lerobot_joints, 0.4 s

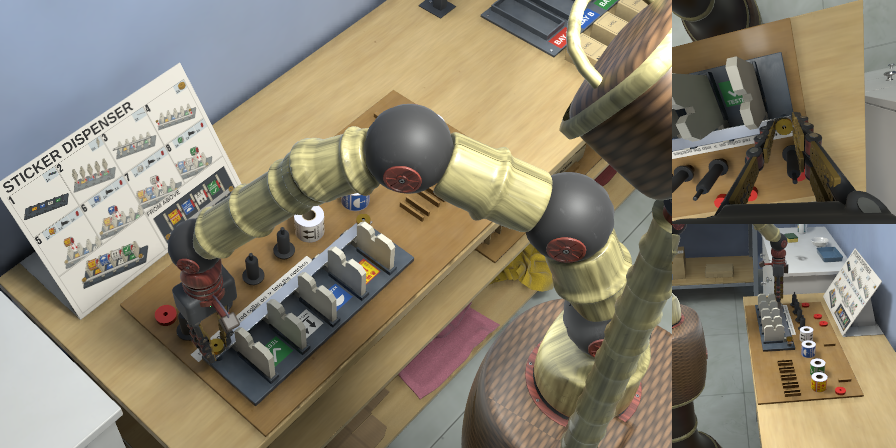R joints -26 25 32 81 0 42 42, 587 273 73, 0 0 -100, 27 96 0, 28. Torso joints 249. Base. Camera -102 821 1492, 38 -49 -79, -80 -60 -1
{"j1.pos": -26.1, "j2.pos": 24.9, "j3.pos": 32.0, "j4.pos": 80.5, "j5.pos": 0.0, "j6.pos": 42.4, "j7.pos": 41.5, "grip.pos": 21, "t1.pos": 249.3, "forward.pos": 0.0, "left.pos": 0.0, "turn_left.pos": 0.0}

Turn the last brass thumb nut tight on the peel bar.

{"j1.pos": -26.1, "j2.pos": 24.7, "j3.pos": 32.1, "j4.pos": 80.7, "j5.pos": 0.2, "j6.pos": 42.0, "j7.pos": 28.3, "grip.pos": 31, "t1.pos": 249.3, "forward.pos": 0.0, "left.pos": 0.0, "turn_left.pos": 0.0}
